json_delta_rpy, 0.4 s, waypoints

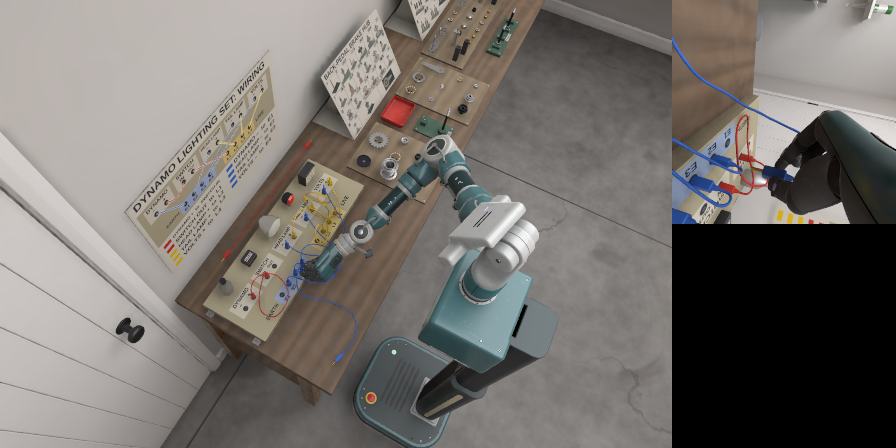R 490 -1 109, 79 31 -53, -33 94 5, 1, tips 16 34 124, 16 56 125, 7 45 63, -10 43 56, -22 42 51. Base. Camera 161 444 1482, 21 -41 -89, -87 -49 2

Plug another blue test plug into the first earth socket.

{"arm": {"position": {"x": 36.0, "y": 70.7, "z": -30.5}, "rotation": {"roll": -0.3, "pitch": 2.0, "yaw": -25.0}, "grip": 0.00, "thumb": {"thumb_x": 1.1, "thumb_y": 12.9, "thumb_z": -3.9}, "index": {"index_x": 1.9, "index_y": -12.5, "index_z": -4.8}, "middle": {"middle_x": -0.1, "middle_y": -0.1, "middle_z": 0.4}, "ring": {"ring_x": -0.1, "ring_y": 0.1, "ring_z": -0.1}, "little": {"little_x": 0.3, "little_y": 0.0, "little_z": -0.1}}, "base": {"forward": -0.1, "left": -0.1, "turn_left": 0.0}}
